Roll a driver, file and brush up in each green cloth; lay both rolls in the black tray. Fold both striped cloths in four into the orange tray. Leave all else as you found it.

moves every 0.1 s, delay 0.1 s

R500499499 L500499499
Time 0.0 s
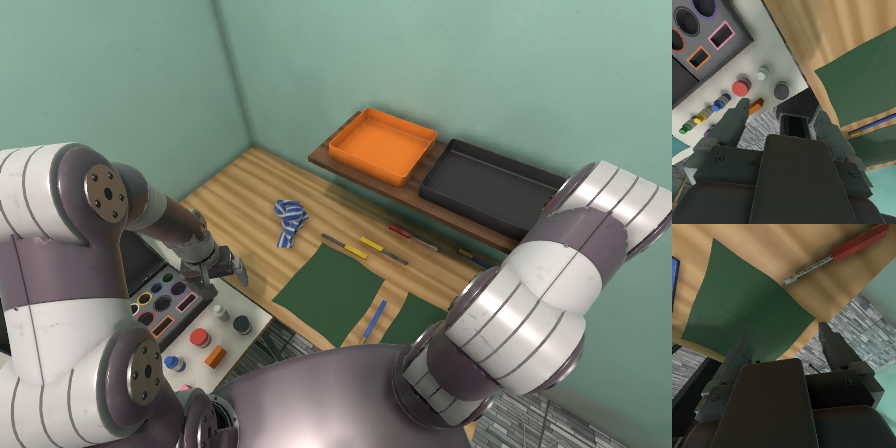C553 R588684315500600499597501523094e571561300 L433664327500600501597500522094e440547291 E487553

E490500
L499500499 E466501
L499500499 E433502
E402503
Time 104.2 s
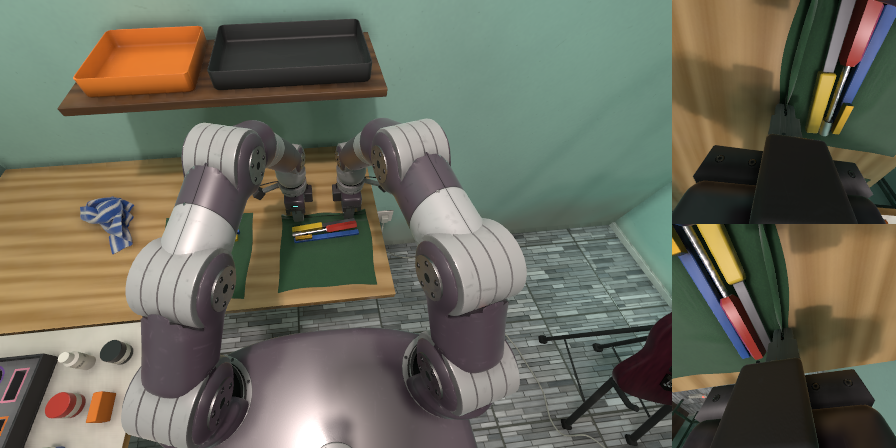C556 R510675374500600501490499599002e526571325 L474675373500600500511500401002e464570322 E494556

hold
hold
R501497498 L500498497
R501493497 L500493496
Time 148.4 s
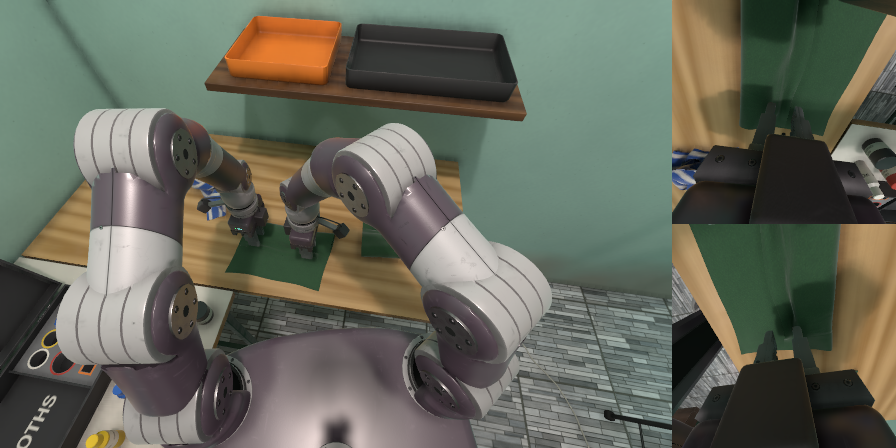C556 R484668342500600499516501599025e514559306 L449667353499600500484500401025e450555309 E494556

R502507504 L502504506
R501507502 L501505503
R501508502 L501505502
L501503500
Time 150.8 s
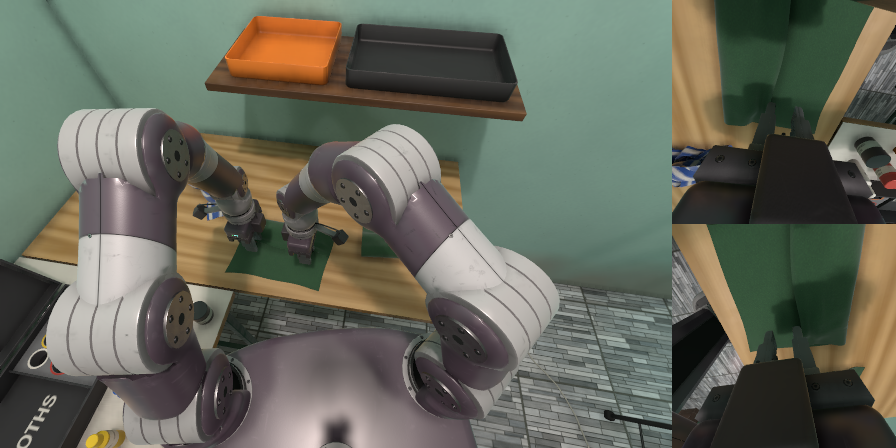C556 R483667333500600500516500599025e513556300 L447666342499600501484501401025e449551303 E494556

R497505479 L497504476
R498508485 L498508484
R498510488 L499510489
R499509489 L499509490
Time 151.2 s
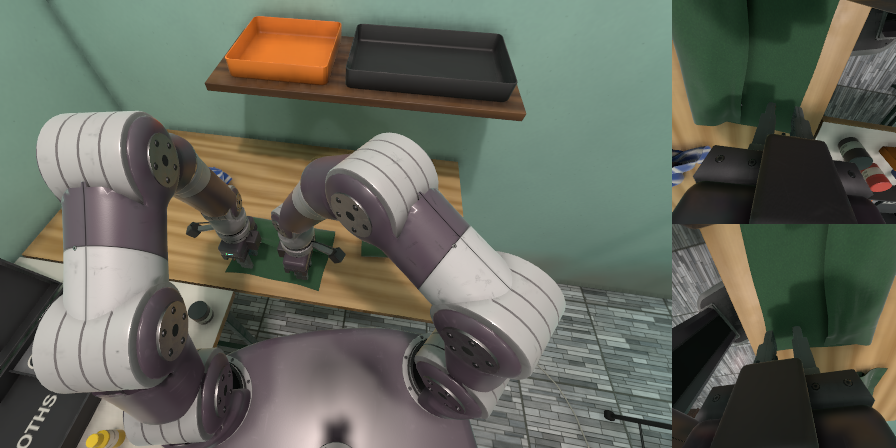C556 R481670326500600500516500599025e512557298 L446670335499600500484500401025e449551302 E494556

R500505492 L499505493
hold
hold
L501499499
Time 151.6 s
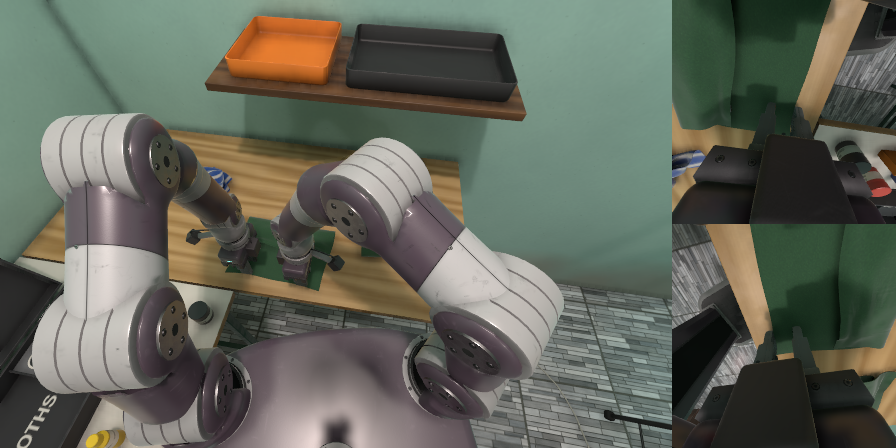C556 R481672324500600500516500599025e511557298 L446671333499600500484500401025e448551302 E494556

L501499499
hold
R500501499 L501501499
R500504499 L501503499
R501505500 L501505500500500499500
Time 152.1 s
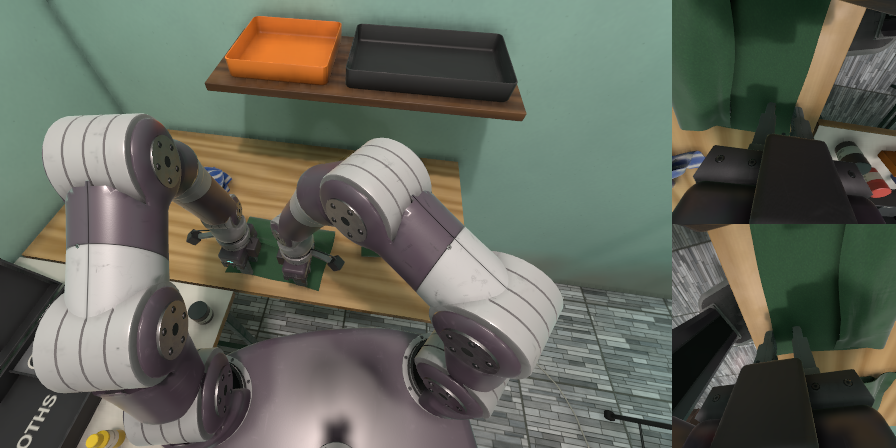C556 R481673324500600500516500599025e511558298 L446672333499600500484500401025e448552302 E494556

R501505500 L501506500
R500506500 L501505500
R500506499 L501505499
R500504499 L501504499
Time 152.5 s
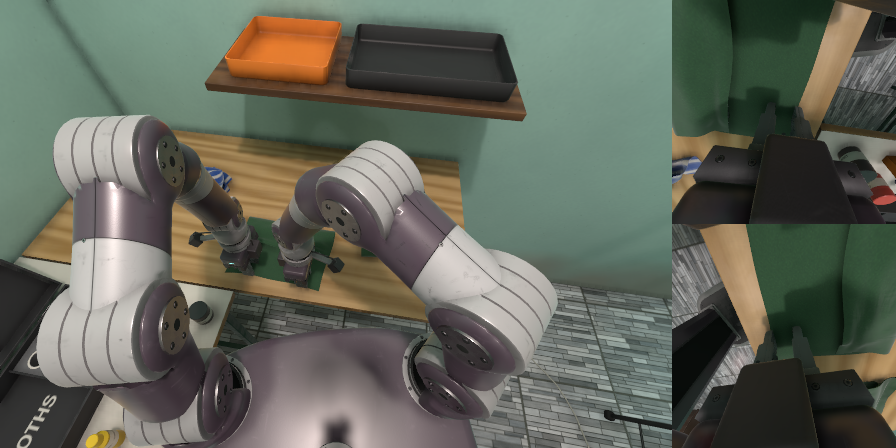C556 R481675325500600500516500599025e510559299 L446675333500600500484500401025e448554304 E494556

hold
hold
R501502501500500500494 L500501501500500500495
R501502502 L501501503
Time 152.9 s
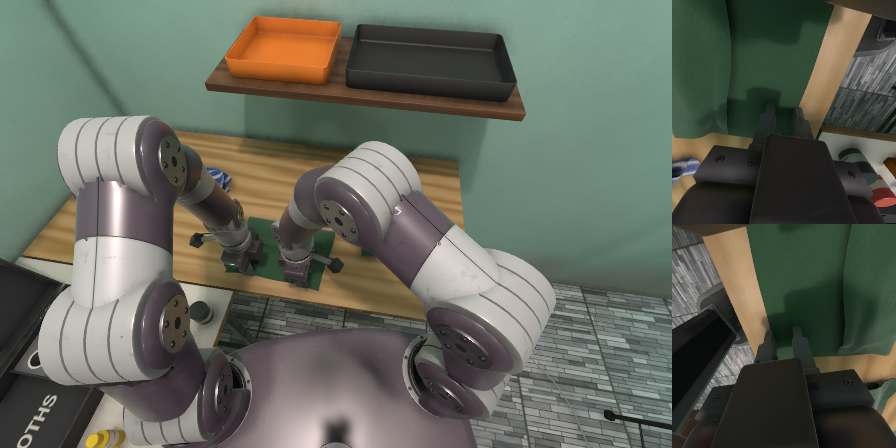C556 R481675325500600500516500599021e509560300 L446675334500600500484500401020e448554305 E494556

R501502503500500500495 L501501503500500500496
R502502503500500500492 L501501503500500500492
R502502503 L501501504
R502502503501500500496 L501501504500500500495
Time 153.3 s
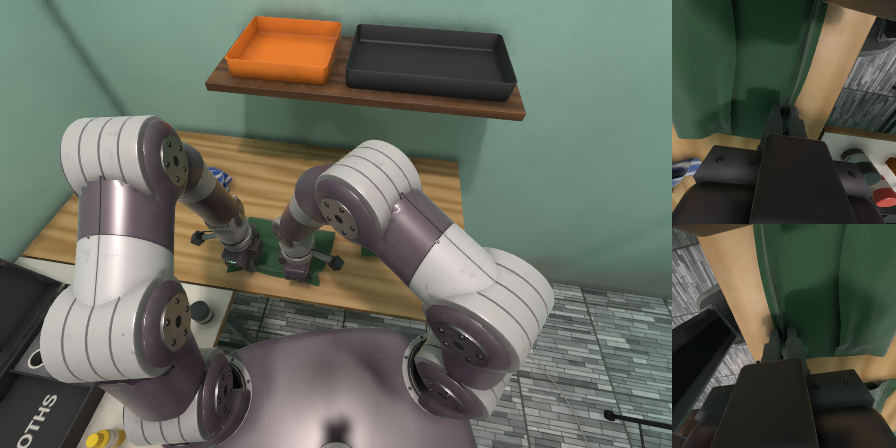C556 R481675326500600499516501599012e510560300 L446675335500600500484500401012e448554306 E494556

R501502503
R501502502 L501501502500500500504
R501502501500500500497 L501501501500500500497
L500501501500500500497
